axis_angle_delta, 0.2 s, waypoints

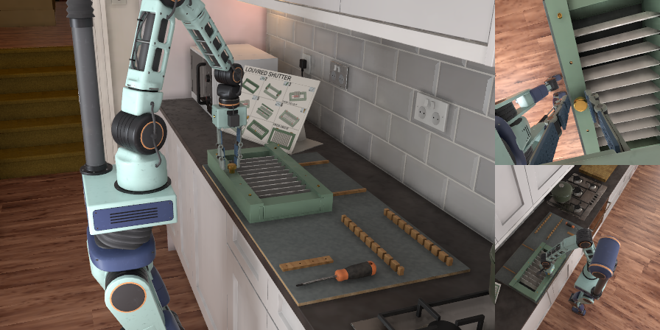R 328 183 103, 0 -1 -100, 100 3 0, 35. Base. Camera -135 -1335 712, 30 88 -36, 95 -32 1

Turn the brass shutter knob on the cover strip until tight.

position: -0.2 -1.7 0.0; rotation: 0.36 0.57 0.74 0.6; gripper: 3.5
base: 0.0 0.0 0.0
